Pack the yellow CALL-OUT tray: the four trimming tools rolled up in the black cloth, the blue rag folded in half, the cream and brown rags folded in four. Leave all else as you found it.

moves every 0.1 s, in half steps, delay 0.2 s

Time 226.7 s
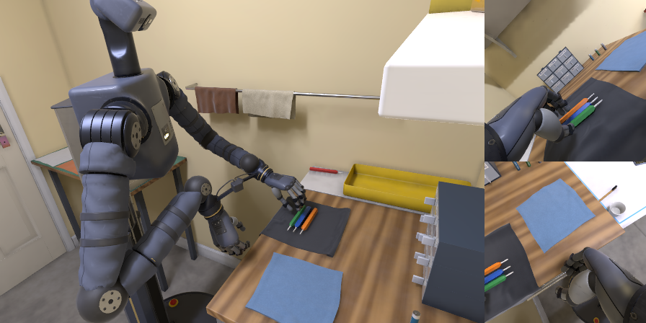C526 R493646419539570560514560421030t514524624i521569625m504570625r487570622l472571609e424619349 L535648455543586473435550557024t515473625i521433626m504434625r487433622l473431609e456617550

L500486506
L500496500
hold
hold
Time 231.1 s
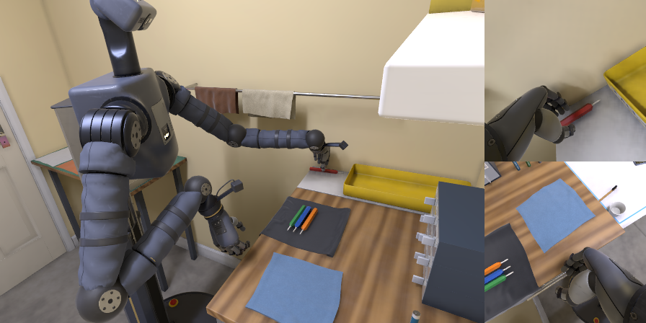C526 R493646419539570560514560421030t514524624i521569625m504570625r487570622l472571609e424618349 L580650529507599516458517411028t515474625i521431625m504432625r488431622l473429609e488605523

L498512499495498503500e503496505
L497508497489500505500e502496508
L495508495487500505500
L493508489485500506500
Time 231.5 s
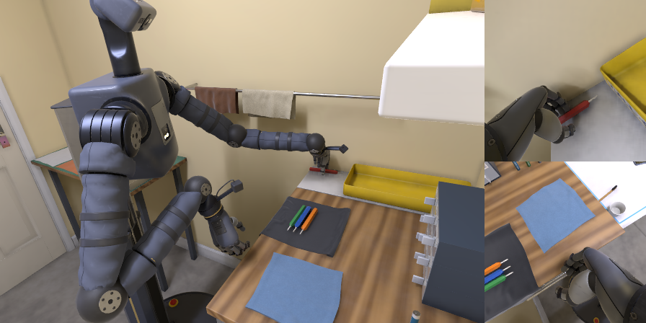C526 R492646419539570560514560421030t514524624i521569625m504570625r487570622l472571609e424619349 L580654528506599513458514410028t515474625i521431625m504432625r488431622l473429609e488605522

L493506487485500506500
L493504487487502505500
L496502491
L498500499499500502500
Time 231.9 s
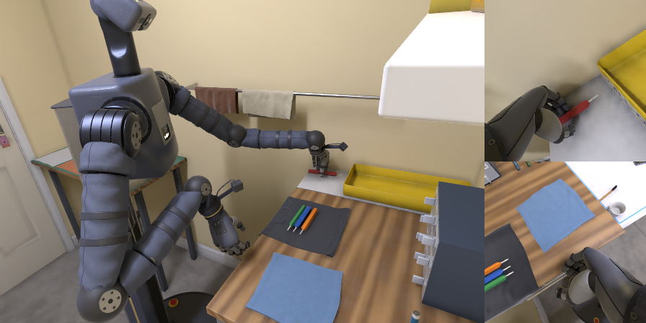C526 R493646419539570560514560421030t514524624i521569625m504570625r487570622l472571609e424618349 L578656526502600502458502410028t515474625i521431625m504432625r488431622l473429609e488605522

hold
L500500500
hold
Lt500494500i500505500m500505500r500506500l500505500
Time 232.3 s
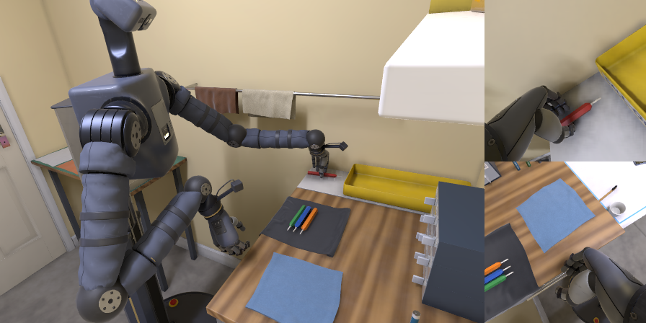C526 R493646419539570560514560421030t514524624i521569625m504570625r487570622l472571609e424618349 L578656525500600500457500410028t515474625i521431625m504432625r488431622l473429609e488605522

hold
Lt500494500i500505500m500505500r500506499l500505500
Lt500495500i500505500m500505500r500506499l500505500
Lt500495500i500505500m500505500r500505500l500505500
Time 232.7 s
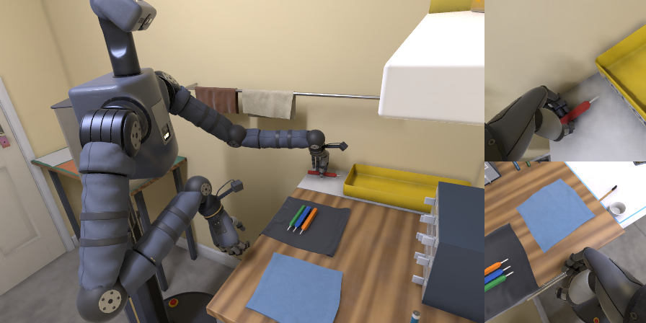C526 R492646419539570560514560421030t514524624i521569625m504570625r487570622l472571609e424618349 L578656525500600500457500410019t515469625i521435625m504436625r488437622l473434609e488605522

Lt500499500i500501500m500501500r500504500l500506500
Lt500494498i500502499m500500499r499500500
Lt500489496i500503498m500501498r500501500
Lt501486495i499506498m500503498
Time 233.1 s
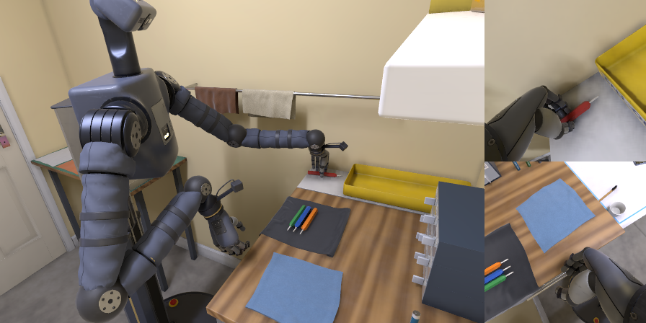C526 R492646419539570560514560421030t514524624i521569625m504570625r487570622l472571609e424618349 L578656525500600500457500410015t516469625i521438626m504439626r488441622l472440609e488605522

Lt500488496r500502499
Lr500503499
Lt500490497i500508498
hold
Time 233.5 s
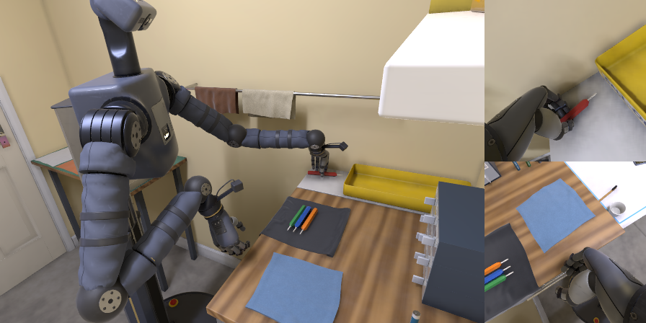C526 R493646419539570560514560421030t514524624i521569625m504570625r487570622l472571609e424618349 L578656525500600500457500410013t516466624i521437625m504438625r487441622l472442609e488605522

hold
L498488499
L497476497
L497470495
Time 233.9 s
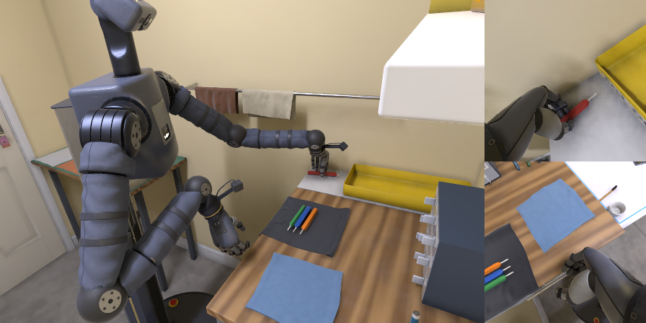C526 R493646419539570560514560421030t514524624i521569625m504570625r487570622l472571609e424618349 L578656525500600500457500410013t516466624i521437625m504439625r487442622l472442609e488605522

L496468493
L496468491
L496470493t499489497
L497482497
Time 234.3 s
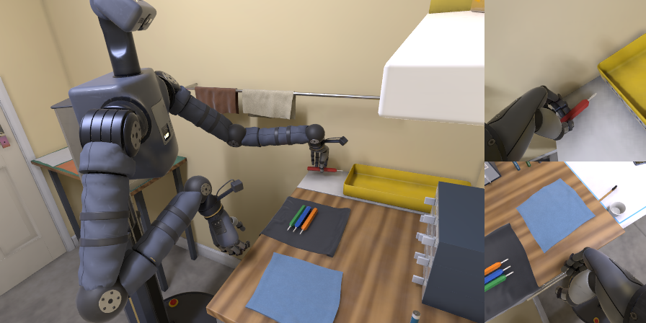C526 R493646419539570560514560421030t514524624i521569625m504570625r487570622l472571609e424618349 L577649523500600500457500410013t516466624i521438625m504439625r487442622l472442609e488605523

hold
hold
L492496477500512500500
L484492455500524500500
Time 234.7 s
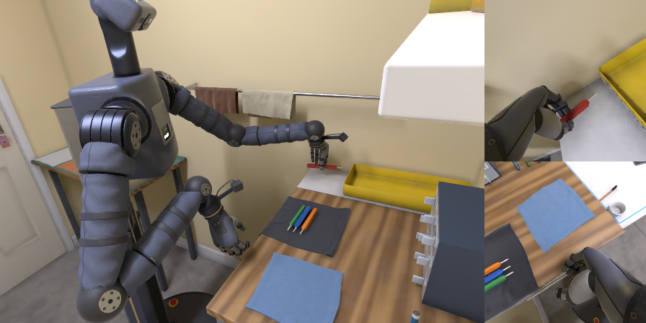C526 R493646419539570560514560421030t514524624i521569625m504570625r487570622l472571609e424618349 L577646523500600500457500410013t516467624i521438625m504439625r487442622l472442609e488605523

L480490447500530500500
L480490447500530500500
L481492449500530500500
L481494451500530500500e487510512
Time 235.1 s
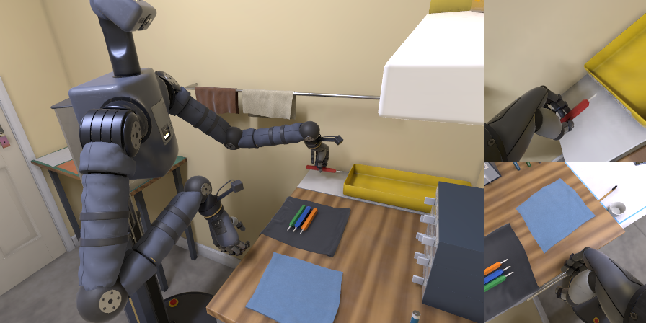C526 R492646419539570560514560421030t514524624i521569625m504570625r487570622l472571609e424618349 L573644513500600500442500419013t516467624i521438625m504439625r487442622l472442609e485608524

L484494453500530500500
L484494455498530501500t498489497m500502500r501503499
L482494455498530501500
L482494455500530500500
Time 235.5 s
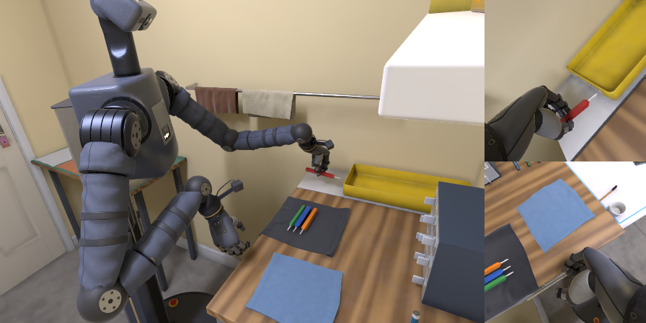C526 R493646419539570560514560421030t514524624i521569625m504570625r487570622l472571609e424618349 L569643503500600501425501434013t516467624i521438625m504439625r487442622l472442609e482611525

L482494455500530500500
L483496457500530500500
L483496459500530500500
L483496459498530501500
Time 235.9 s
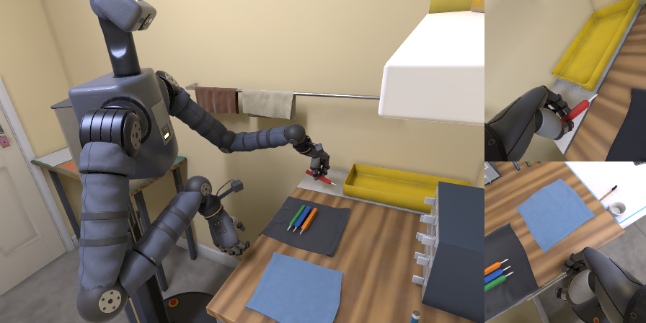C526 R493646419539570560514560421030t514524624i521569625m504570625r487570622l472571609e424618349 L565642493500600500412501453013t515467625i521438625m504439626r488442622l472442609e479613526

L484496461498528501500
L483498459500530500500
L483498459500530500500
L484496461500530500500
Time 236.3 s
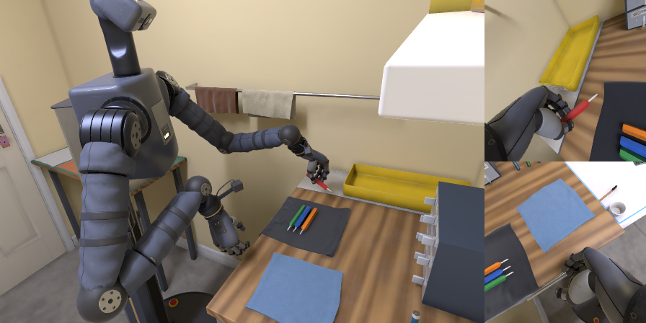C526 R493646419539570560514560421030t514524624i521569625m504570625r487570622l472571609e424618349 L562641484500600500403500474013t515467625i521438625m504439626r488442622l472442609e478614527

L482498463500530500500
L484498463498530501500
L485498465498530501500
L485498465500530500500e504494509
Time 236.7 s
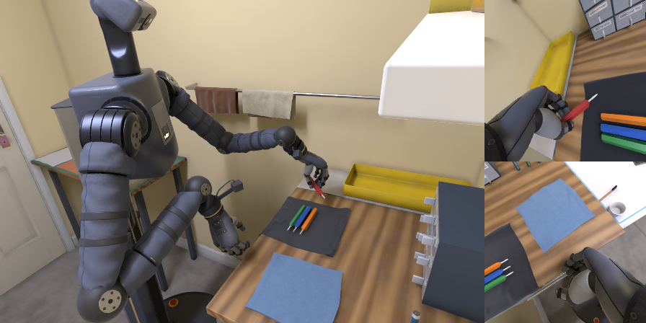C526 R493646419539570560514560421030t514524624i521569625m504570625r487570622l472571609e424618349 L558641475500600501400500497013t515467625i521438625m504439626r488442622l472442609e477614528

L483498467500530500500
L483498467500528500500
L483500467500530500500
L483498467500530500500
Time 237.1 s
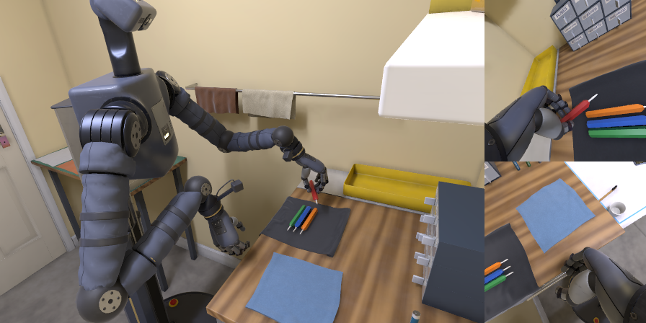C526 R493646419539570560514560421030t514524624i521569625m504570625r487570622l472571609e424618349 L555640467500600500402500520013t515467625i521438625m504439626r488442622l472442609e478613529

L484498469498530501500
L484500469498530501500
L484500469500530500500
L484500469500528500500
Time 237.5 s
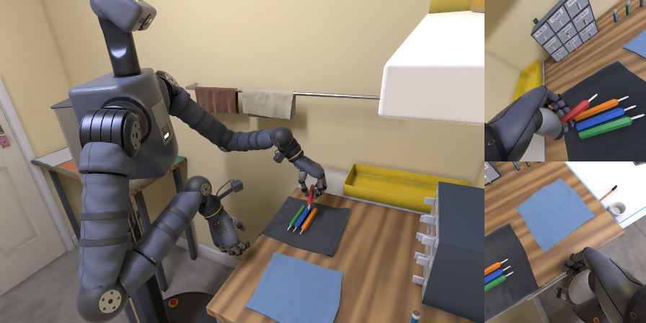C526 R493646419539570560514560421030t514524624i521569625m504570625r487570622l472571609e424618349 L551640460500600500409500542013t515467625i521438625m504439626r488442622l472442609e478613529

L484504469500524500500
L482512472500518500500
L485530473498510501500
L486548477
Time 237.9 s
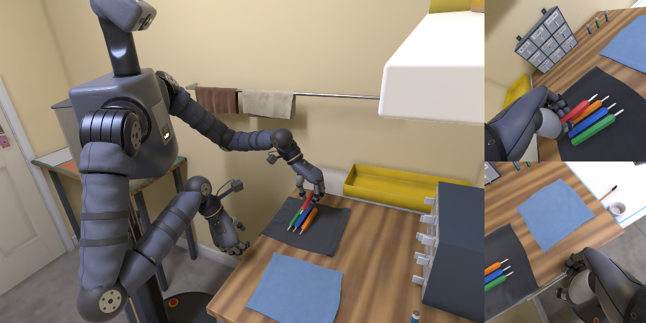C526 R493646419539570560514560421030t514524624i521569625m504570625r487570622l472571609e424618349 L547641453500600501419500559013t515467625i521438625m504439626r488442622l472442609e480612529

L490544486
L497528495
L499516498
L500512500
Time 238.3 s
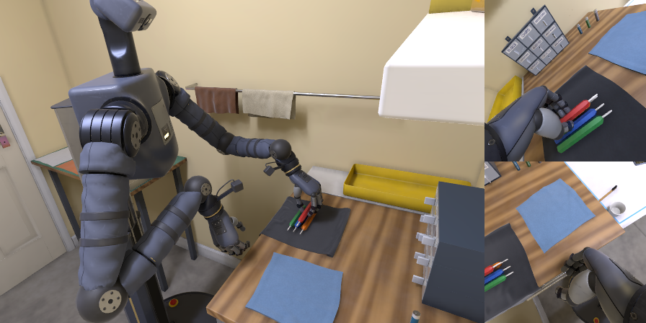C526 R493646419539570560514560421030t514524624i521569625m504570625r487570622l472571609e424618349 L545649449500600500421500561013t515467625i521438625m504439626r488442622l472442609e477615526

hold
hold
hold
hold
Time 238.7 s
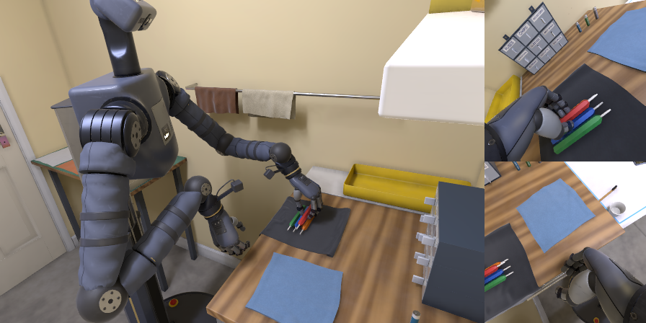C526 R493646419539570560514560421030t514524624i521569625m504570625r487570622l472571609e424618349 L545652449500600500421500561013t515467625i521438625m504439626r488442622l472442609e476615526

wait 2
Lt499492498i500504499m500501500
Lt500497499i500501500r500501500
Lt500501500i500499500m500499500r500499500l500499500
Lt500502500i500498500m500498500r500498500l500497500
L500498500t500503500i500497500m500496500r500496500l500496500
Lt500504500i500496500m500496500r500496500l500496500
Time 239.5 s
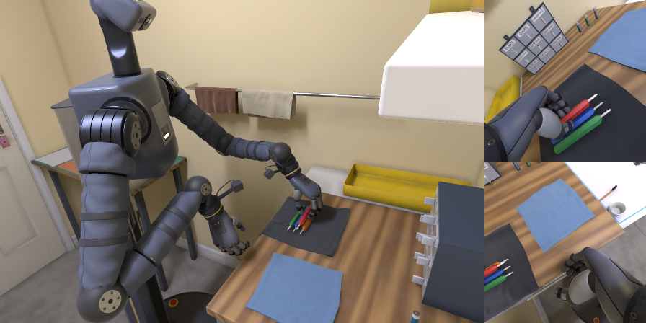C526 R493646419539570560514560421030t514524624i521569625m504570625r487570622l472571609e424618349 L545651449500600500421500561015t516468625i521437626m504439626r488441622l472441609e476615526

Li500498500r500494500l500493500
Ll500494500
L498498501l500495500
L498486501
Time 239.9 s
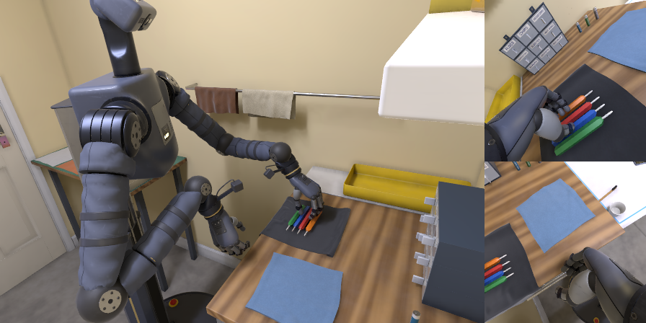C526 R493646419539570560514560421030t514524624i521569625m504570625r487570622l472571609e424618349 L545651449500600500421500561023t515472625i521433626m504434626r488436622l472436609e476615526

L501474502r500499500
L500466508
L496464516t500501500i500499500m500499500r500499500l500499500
L495462520
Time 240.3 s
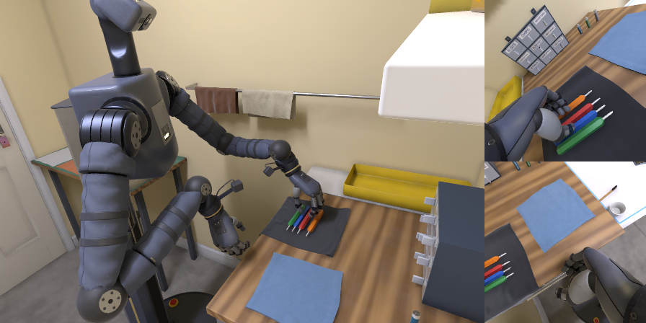C526 R493646419539570560514560421030t514524624i521569625m504570625r487570622l472571609e424618349 L545648449500600500421500561024t515473625i521434626m504434626r488433622l472431609e477615526

L494464518
L497478511
hold
hold
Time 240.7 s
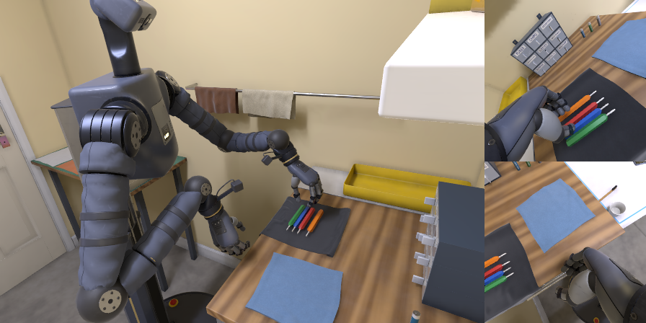C526 R493646419539570560514560421030t514524624i521569625m504570625r487570622l472571609e424618349 L544640453500600500421500561026t515474625i521433626m504433626r488432622l472430609e478613530

hold
L501500502
R501500502 B500500498
R501500504500498500500 L499500504 B500500495
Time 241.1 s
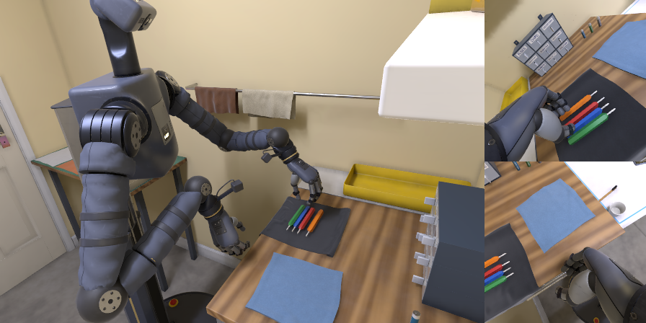C526 R493646419539570560514560421030t514524624i521569625m504570625r487570622l472571609e424618349 L544639453500600500421500561026t515474625i521433626m504433626r488432622l472430609e478613530

R501500504 L500500506500498500500 B500500492
R501500504502498499500 L500500508 B500500490
R504500507 L499500513502498499500 B500500488
R504500509500496500500 L500500516502496499500 B500500485
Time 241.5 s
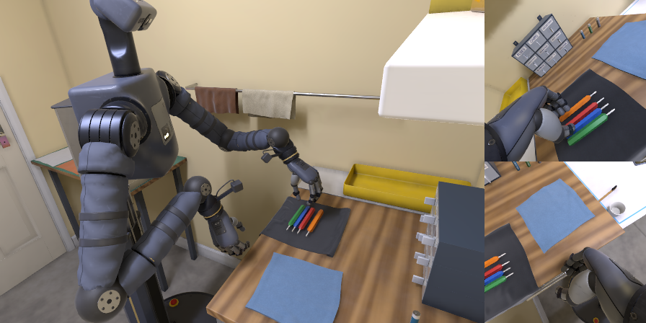C526 R492646419539570560514560421030t514524624i521569625m504570625r487570622l472571609e423619349 L544639452500600500421500562026t515474625i521433626m504433626r488432622l472430609e479613530

R505498513 L499500521500494500500 B500500483
R508498514500494500500 L500500525 B500500482
R509500518500492500500 L499500529500494500500 B500500481
R509500520500492500500 L500500533500492500500 B500500480
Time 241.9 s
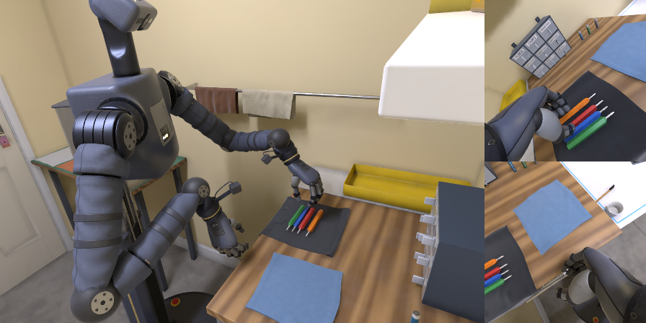C526 R492646417541569559513560421030t514524624i521569625m504570625r487570622l472571609e420620350 L544639450500600500422500563026t515474625i521433626m504433626r488432622l472430609e481613529

R509500520500494500500 L501500535500492500500 B500500479
R508500523500492500500 L501500537500492500500 B500500478
R510500524500492500500 L499500537500492500500 B500500477
R510500524500492500500 L500500539500492500500 B500500476
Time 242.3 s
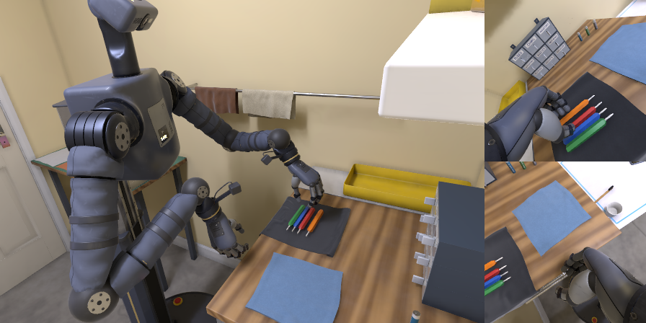C526 R491646417541569559512560421030t514524624i521569625m504570625r487570622l472571609e417622352 L544639449500600500423500564026t515474625i521433626m504433626r488432622l472430609e483613530

R510500524500492500500 L500500541500492500500 B500500476
R512500524500490500500 L500500541500492500500e490492534 B500500477
R513500526500490500500 L501500543500490500500 B500500478
R513498526500490500500e525506510 L501500543500490500500 B500500479
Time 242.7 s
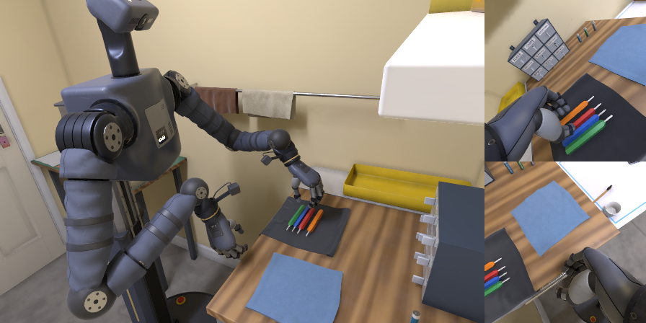C526 R491646416542569559511560421030t514524624i521569625m504570625r487570622l472571609e414624355 L544639448501600500424501564026t515474625i521433626m504433626r488432622l472430609e486613531

R510498524500492500500e525504508 L500500541501492502500 B500500479
R510500522500492500500 L502500539501492502500 B500500481
R510500522500492500500 L501500537500492500500 B500500482
R509500520500492500500 L499500535500492500500 B500500484
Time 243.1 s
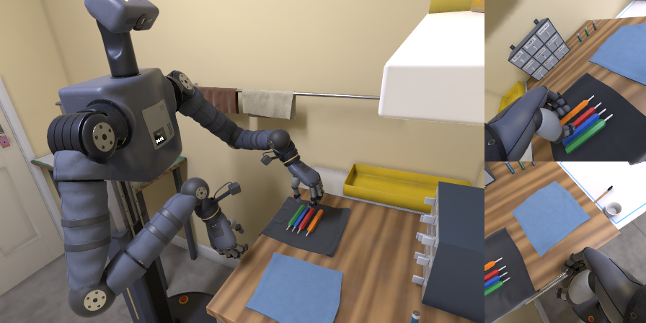C526 R491646416541569559512560421030t514524624i521569625m504570625r487570622l472571609e413625358 L544640448500600500423500564026t515474625i521433626m504433626r488432622l472430609e489612533

R509500520500494500500 L500500533500494500500 B500500486
R509500518500494500500 L501500529500494500500 B500500488
R508500514500494500500 L501500527502494499500 B500500490
R505500513500494500500 L500500523502494499500 B500500493
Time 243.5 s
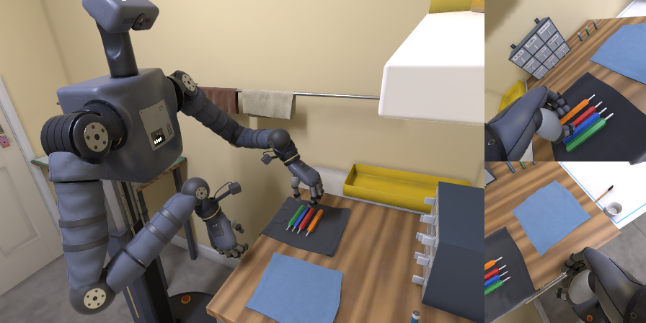C526 R492646417541569559512560421030t514524624i521569625m504570625r487570622l472571609e412626360 L544639449500600500423500564026t515474625i521433626m504433626r488432622l472430609e490611535

R505498511 L501500518500496500500 B500500495
R503498510500498500500 L500500515
R502500508500498500500 L499500511500498500500
R502500506500498500500 L500500508
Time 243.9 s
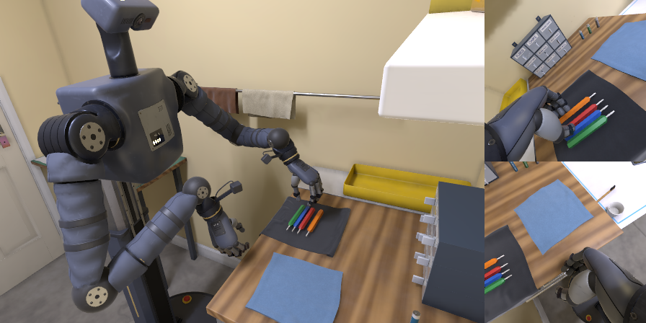C526 R492646418540570560513560421030t514524624i521569625m504570625r487570622l472571609e412627362 L544639451500600500422500562026t515474625i521433626m504433626r488432622l472430609e490610537

R503500503 L502500506500498500500
hold
R500500500
hold
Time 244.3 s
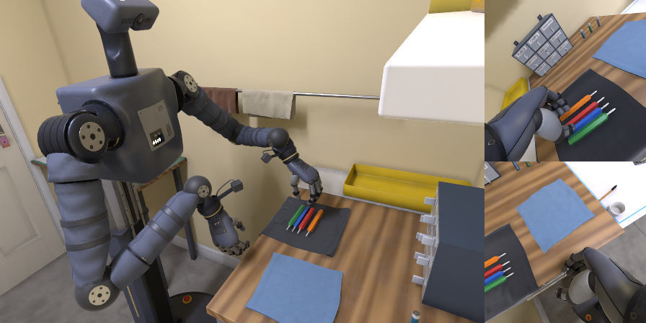C526 R493646419539570560514560421030t514524624i521569625m504570625r487570622l472571609e413627363 L544640453500600500421500561026t515474625i521433626m504433626r488432622l472430609e489609538

hold
L515502486507498511500
L530506472513494519500t500499500i500501500l500501500
L534508464516494523500
L531512467517494525500m500501500r500501500
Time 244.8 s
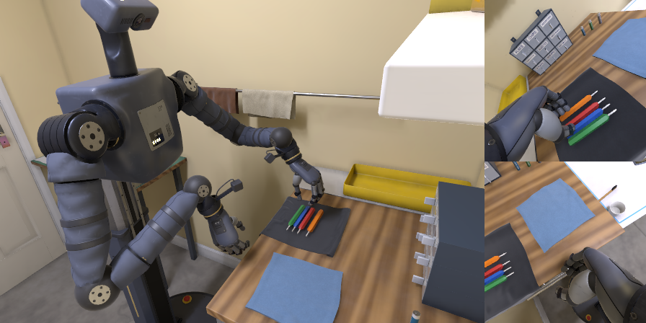C526 R492646420539570560514560421030t514524624i521569625m504570625r487570622l472571609e413627363 L546640452495600503420494560026t515474625i521433626m504433626r488432622l472430609e491609536

L526512475516494523500
L522514480516494523500
L518516483516494523500
L515518486516494521500
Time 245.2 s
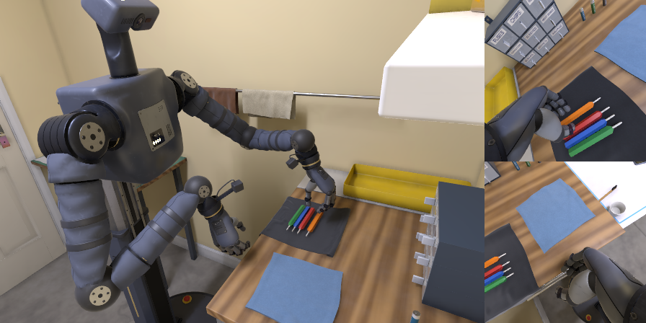C526 R493646419539570560514560421030t514524624i521569625m504570625r487570622l472571609e413627363 L552643446477596515420472554024t515473625i521434626m504434626r488433622l472431609e501608520

L510520489513494517500
L503524495509496512500
L500528500504498507500
L499530502
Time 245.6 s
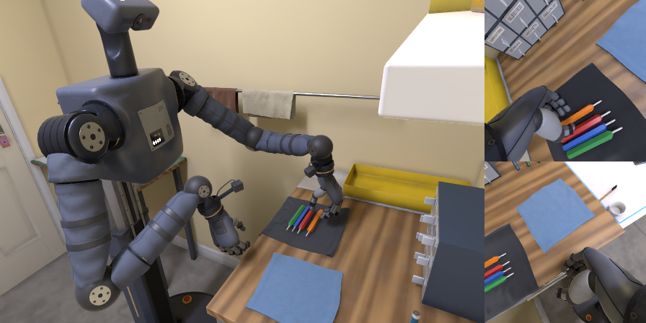C526 R493646419539570560514560421030t514524624i521569625m504570625r487570622l472571609e413627363 L554647443461589524424455547024t515473625i521434626m504434626r488433622l472431609e507604508

L498524501
L498514501
L495506503
L491502504
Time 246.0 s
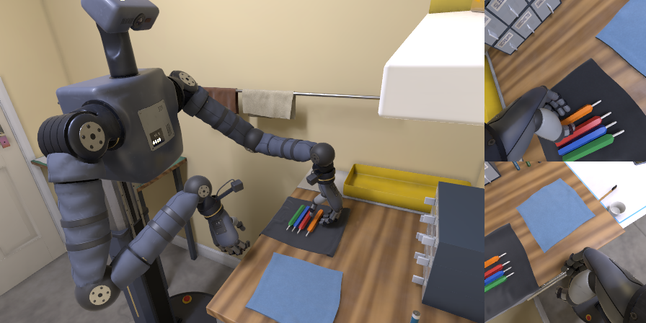C526 R493646419539570560514560421030t514524624i521569625m504570625r487570622l472571609e413627363 L554652443459588524425453546024t515473625i521434626m504434626r488433622l472431609e506605506

L489500507
L489500507
L489500507
L489500507
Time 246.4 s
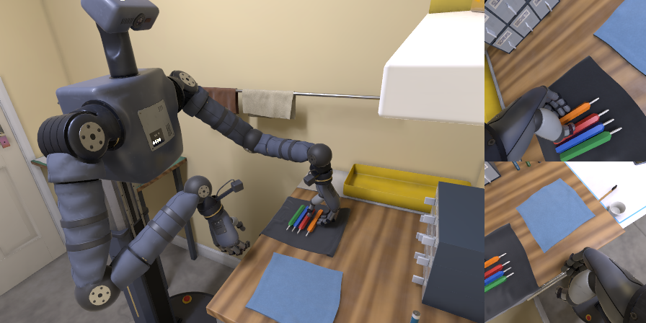C526 R493646419539570560514560421030t514524624i521569625m504570625r487570622l472571609e413627363 L552653444460588524425453546024t515473625i521434626m504434626r488433622l472431609e505606508

L491500506
L495498503
L498488501
L502476499
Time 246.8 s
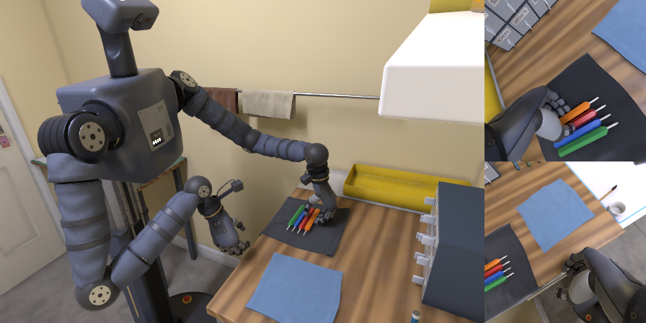C526 R493646419539570560514560421030t514524624i521569625m504570625r487570622l472571609e413627363 L550653446460588524425453546024t515473625i521434626m504434626r488433622l472431609e504607510

L506466500
L506462500
L504474501
hold
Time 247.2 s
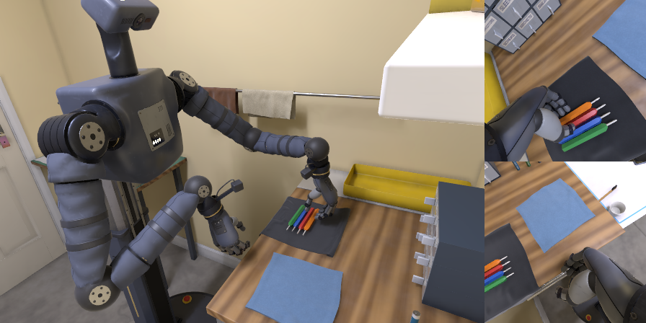C526 R493646419539570560514560421030t514524624i521569625m504570625r487570622l472571609e413627363 L550647446460588524424453546024t515473625i521434626m504434626r488433622l472431609e505606510

hold
L500500500
hold
Le488516485
Le473534468
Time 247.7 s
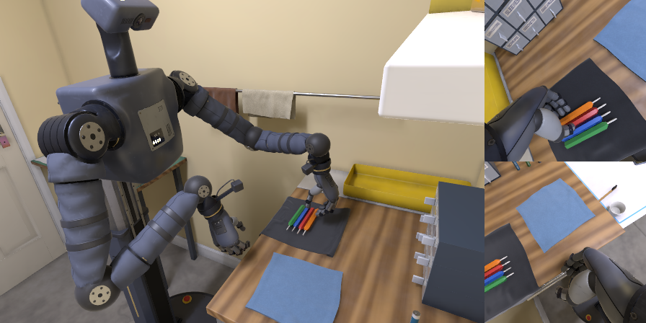C526 R493646419539570560514560421030t514524624i521569625m504570625r487570622l472571609e413627363 L551645446460588524425453546024t515473625i521434626m504434626r488433622l472431609e506605510

Le466538457
Le465536453
Le467532451
Le465526447
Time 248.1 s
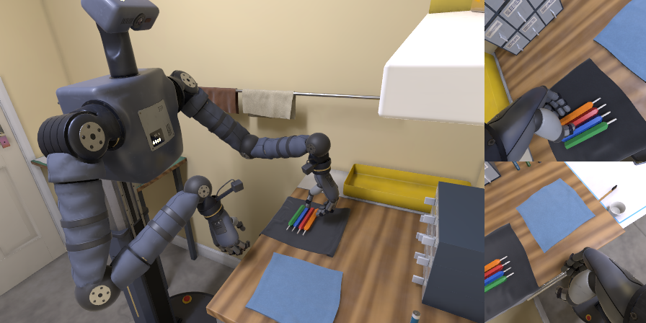C526 R493646419539570560514560421030t514524624i521569625m504570625r487570622l472571609e413627363 L551645446459588524425453546024t515473625i521434626m504434626r488433622l472431609e502611504

Le465522445
Le471516452
hold
hold
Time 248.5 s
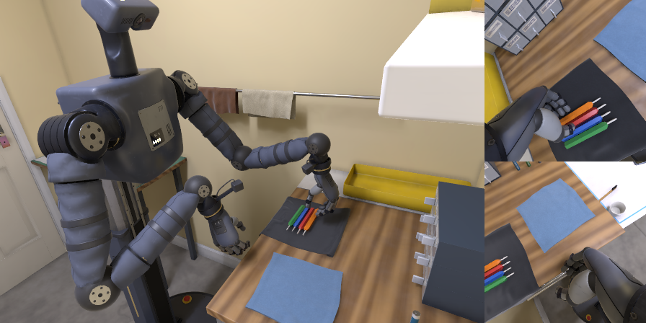C526 R493646419539570560514560421030t514524624i521569625m504570625r487570622l472571609e413627363 L551645446459588524425453546024t515473625i521434626m504434626r488433622l472431609e494617493

hold
R497498505491492496500i500501500r500501500l500501500 L495496514494500493500t500501500m500499500r500499500
R493498506481484492500t501499500m500501500l500502500 L489492528488502485500t500502500i500498500m500498500r500498500l500498500e479520555
R494498508477482492500 L486490533485502483500e480518573
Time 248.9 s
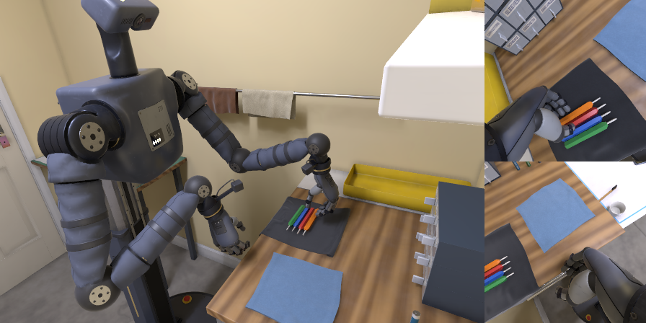C526 R493646419539570560515559421030t515524624i521569625m504570625r487570622l472571609e413627363 L551645446460589524424454546024t515473625i521434626m504434626r488433622l472431609e492618490

R494498510477482492500t500499500i500501500m500501500r500501500 L486490533484502486500t500502500i500498500m500498500r500498500l500498500e479514572
R497500511477482492500t500499500 L487494530484502486500e470516559
R498500509477482490500t500499500i500501500m500501500r500501500l500501500 L487496530486500485500t500502500i500498500m500498500r500498500l500498500
R496500509479482489500t500499500 L487496528486500485500
